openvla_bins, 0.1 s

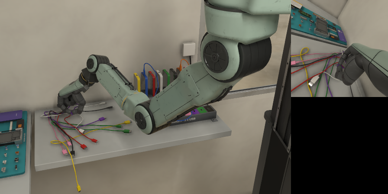R -303 69 1390, -1 87 49, -95 -15 26, 0, tips 22 45 129, 25 66 131, 8 54 76, -13 52 68. Camera 1612, -1 -88 -47

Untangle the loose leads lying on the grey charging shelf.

133 124 136 136 109 116 0 128 128 128 128 128 128 128 128 128 128 128 128
